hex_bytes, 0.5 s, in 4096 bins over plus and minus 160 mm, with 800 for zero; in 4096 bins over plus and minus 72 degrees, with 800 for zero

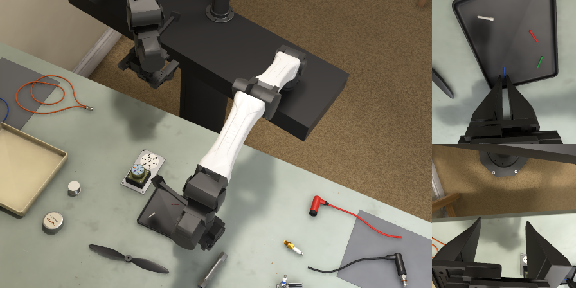R -67 1115 994, 3 100 3, 83 -1 -56, 75. L 14 1209 570, -2 100 0, 58 1 81, 9. Camera 1225, 6 82 56, 100 -8 0

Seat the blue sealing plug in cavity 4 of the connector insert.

8008008008008008000007FF7F87FF800801800F97
